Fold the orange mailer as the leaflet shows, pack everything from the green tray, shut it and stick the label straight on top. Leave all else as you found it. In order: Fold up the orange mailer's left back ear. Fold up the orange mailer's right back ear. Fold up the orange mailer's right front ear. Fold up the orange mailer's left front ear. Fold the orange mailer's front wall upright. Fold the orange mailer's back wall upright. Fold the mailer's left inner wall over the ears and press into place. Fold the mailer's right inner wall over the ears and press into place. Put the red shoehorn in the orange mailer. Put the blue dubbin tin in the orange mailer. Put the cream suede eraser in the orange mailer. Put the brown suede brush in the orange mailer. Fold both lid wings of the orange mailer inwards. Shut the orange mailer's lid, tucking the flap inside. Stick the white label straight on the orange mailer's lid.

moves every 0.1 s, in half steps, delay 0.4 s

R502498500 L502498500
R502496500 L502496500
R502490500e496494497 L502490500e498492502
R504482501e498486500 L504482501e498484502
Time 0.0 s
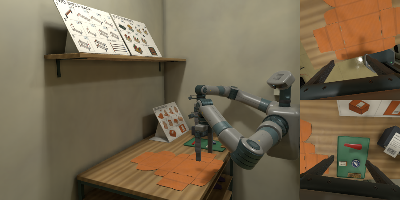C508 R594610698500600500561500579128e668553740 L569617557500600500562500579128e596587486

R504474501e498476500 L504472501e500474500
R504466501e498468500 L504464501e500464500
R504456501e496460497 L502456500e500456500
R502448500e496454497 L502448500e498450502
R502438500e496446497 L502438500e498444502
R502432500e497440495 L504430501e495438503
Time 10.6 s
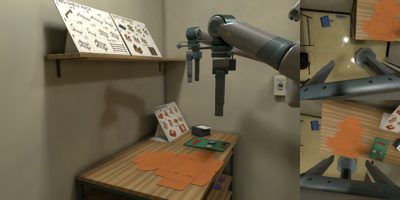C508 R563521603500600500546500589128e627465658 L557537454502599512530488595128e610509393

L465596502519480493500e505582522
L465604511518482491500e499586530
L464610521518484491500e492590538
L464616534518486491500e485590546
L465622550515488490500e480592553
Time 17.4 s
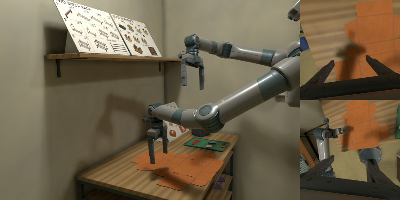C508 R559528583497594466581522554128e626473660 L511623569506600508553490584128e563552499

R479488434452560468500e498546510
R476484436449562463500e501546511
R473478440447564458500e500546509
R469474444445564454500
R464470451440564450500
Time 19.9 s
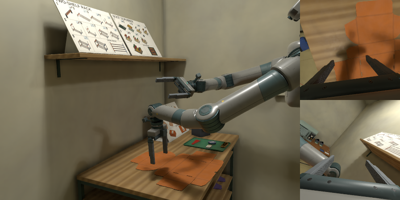C508 R515528575413499450457451576128e634526668 L511623569506600508553490584128e563552499

R543646613416572451500e524562485
R560650607422574455500e526560484
R576652598429576458500e525556483
R584654598441576456500e521552480
R574642599463564450500e509540478
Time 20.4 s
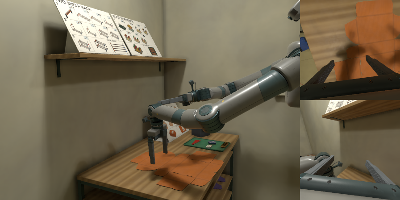C508 R514554600402518492496523597128e639540666 L511623569506600508553490584128e563552499

R552620592486544442500e497526477
R531596578500520439500e485512476
R521576559503504440500e481504476
R522566543500494444500e479500477
R526558529496488448500e480500479
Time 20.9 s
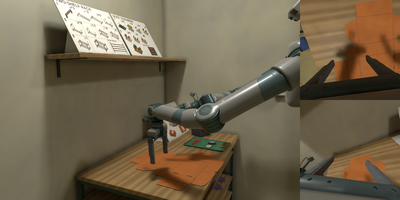C508 R528585621418553524553552567128e645552663 L511623569506600508553490584128e563552499

R530550518490484451500e483500480
R531544509486482455500e484500481
R531538500483482459500e484500481
R531532491482480464500e485500483
R530524484480478470500e485500483
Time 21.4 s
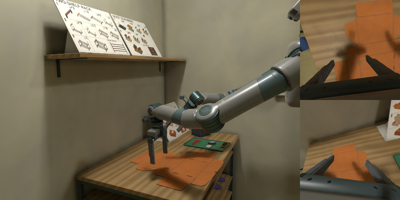C508 R532601632446581525570526566128e642553659 L511623569506600508553490584128e563552499

R529520483479478473500e487500484
R527514479479480477500e487500484
R525510478478480480500e485498485
R522506477480482483500e486498487
R519504479481484485500e488498486
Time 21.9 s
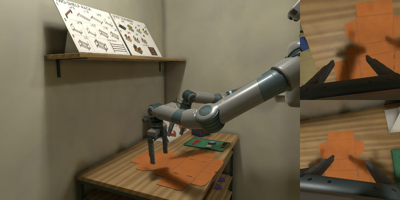C508 R539609631470595506565516575128e640554656 L511623569506600508553490584128e563552499

R517500480483486489500
R515498481484486490500
R514498484486488494500
R511496486488490495500
R508498489491494496500
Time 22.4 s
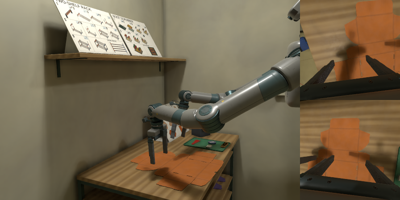C508 R543611627482598489557519580128e638554654 L511623569506600508553490584128e563552499

R507498492495496498500
hold
hold
hold
hold
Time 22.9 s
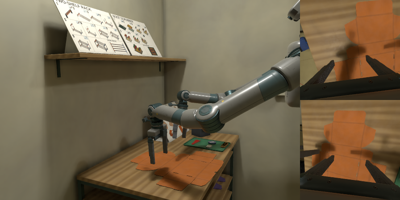C508 R545611624487597480552524582128e637554653 L511623569506600508553490584128e563552499

hold
hold
R504496498
hold
hold
R504496500
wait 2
R503528501500500500460 L503528501501500502460
R503556501497500499460 L503556501499500503460
R504570498497500499460 L503570501498498501460
R502562499498500501460 L500562500498498501460
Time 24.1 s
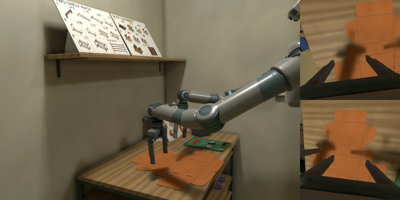C508 R545611624487597480552524582128e638554653 L511623569506600508553490584128e563552499

R503542501501500502465 L502540499501500502460
L504520498501500502460
hold
R504500498500500500500 L504498498500500500460
L502498499500500500486
